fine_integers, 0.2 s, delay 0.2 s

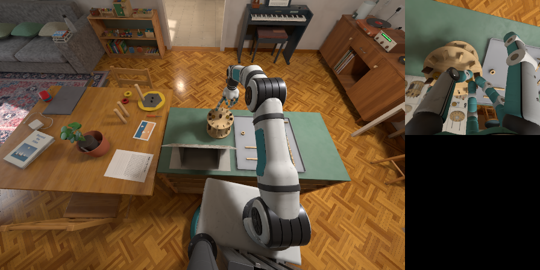R 733 168 232, 1 -3 -100, -56 -83 2, 11, tips 0 -13 147, 90 -29 145, 8 10 147, -9 11 146, -89 -29 146. Base. Camera 10 202 995, 50 10 -86, 20 -98 0
73329,16803,23170,29783,-9173,252,1100,0,-1299,14651,8964,-2862,14506,829,1041,14695,-906,1094,14627,-8905,-2878,14553,0,0,0

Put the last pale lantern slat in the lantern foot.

73298,16987,23143,29776,-9172,241,1181,0,-1316,14666,8934,-2846,14521,829,1141,14695,-890,1090,14628,-8980,-2960,14513,116,-819,-1
